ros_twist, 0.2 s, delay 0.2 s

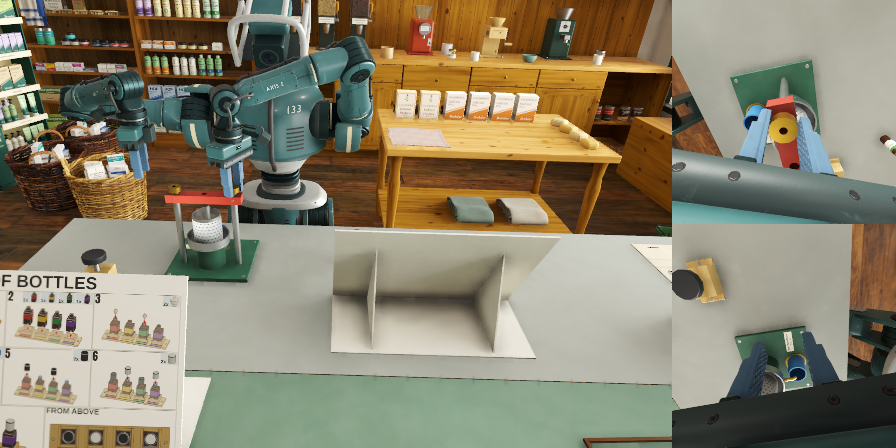R 289 -311 232, 0 0 -100, -100 -5 0, 40. L 372 -65 224, 0 1 -100, 90 -43 -1, 29. Base. Camera 1395 162 688, -88 2 -47, 0 100 3

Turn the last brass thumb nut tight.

right_twist: {linear: {x: 0.000, y: 0.000, z: 0.000}, angular: {x: 0.00, y: 0.00, z: 0.00}}
right_gripper: {position: 0.040}
left_twist: {linear: {x: -0.002, y: 0.000, z: 0.000}, angular: {x: 0.01, y: -0.02, z: -2.03}}
left_gripper: {position: 0.000}
cmd_vel: {linear: {x: 0.000, y: 0.000}, angular: {z: 0.00}}
